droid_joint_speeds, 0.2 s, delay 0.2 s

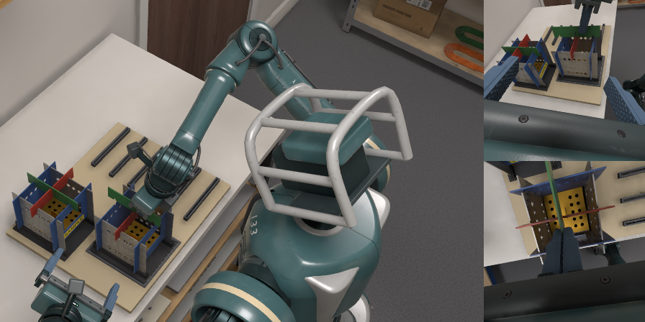R joints 120 5 -103 109 -81 75 101, 370 50 193, 30 0 -95, 0 -100 0, 1. L joints 6 45 36 126 -65 93 -57, 342 269 271, 34 -86 -38, -90 -17 -41, 110. Torso joints 406. Base. Camera -100 738 1416, 23 -59 -78, -85 -51 13

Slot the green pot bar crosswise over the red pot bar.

[-0.09, -0.04, -0.10, 0.03, -0.13, -0.08, 0.09, 1.00, 0.00, 0.00, 0.00, 0.00, 0.00, 0.00, 0.00, 0.00, 0.000, 0.000, 0.000, 0.00]
